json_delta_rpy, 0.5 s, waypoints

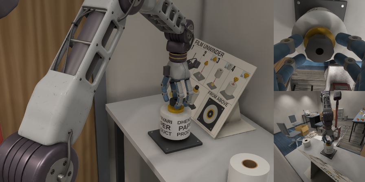R 817 355 161, 0 0 -100, 8 -100 0, 49, tips 19 -32 146, 18 33 147, -18 32 147, -18 -32 147. Base. Camera 251 -612 691, 36 84 -41, 92 -40 0

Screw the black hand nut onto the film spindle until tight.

{"arm": {"position": {"x": 0.8, "y": -0.3, "z": 2.3}, "rotation": {"roll": 0.4, "pitch": 0.1, "yaw": 71.1}, "grip": 0.38, "thumb": {"thumb_x": -0.8, "thumb_y": 0.8, "thumb_z": 0.7}, "index": {"index_x": 0.0, "index_y": -0.7, "index_z": 0.3}, "middle": {"middle_x": 0.0, "middle_y": -0.6, "middle_z": 0.3}, "ring": {"ring_x": 0.0, "ring_y": -0.2, "ring_z": -0.6}}, "base": {"forward": -0.1, "left": 0.0, "turn_left": 0.0}}
